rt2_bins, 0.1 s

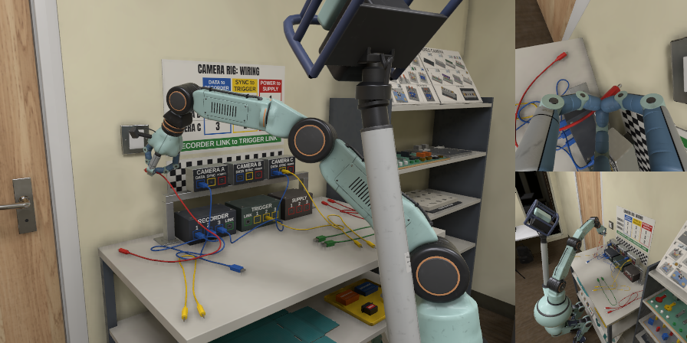R 639 334 1077, 54 16 -83, 64 -72 28, 2, tips 0 -8 133, 7 4 129, -8 7 133. Base. Camera -403 773 1296, 77 -61 -20, -62 -79 0

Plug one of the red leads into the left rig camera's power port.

0 121 110 131 128 127 123 255 128 129 128 128 128 128 128 128 128 128 128 128
